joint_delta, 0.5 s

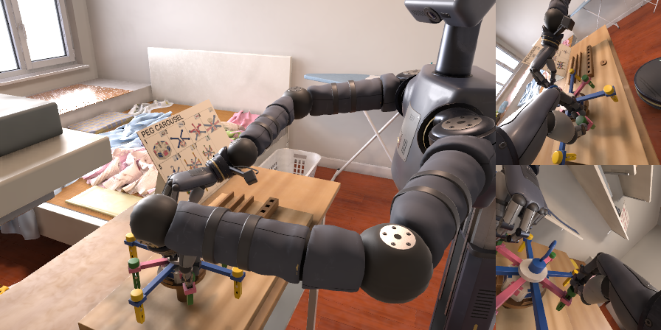R joints 83 -1 -97 72 24 -39 72, 637 214 1015, 38 29 -88, 70 53 48, 0, tips 14 46 121, 23 50 125, 4 51 126, -12 48 122, -28 51 109. L joints 71 63 -67 72 118 -82 -76, 542 377 1005, 1 -5 -100, -16 99 -5, 13, tips 15 -32 124, 24 -59 126, 6 -62 125, -10 -42 56, -22 -41 51. Torso joints 729. Base. Camera 328 914 1486, 17 -89 -41, -98 -19 0

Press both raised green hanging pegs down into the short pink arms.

R474493498481475511504500t501500501i499495498m500496498r500499500l500498500 L480493498488498513483487t501489497i499505498m501506498r500501500l500500500 B500500500
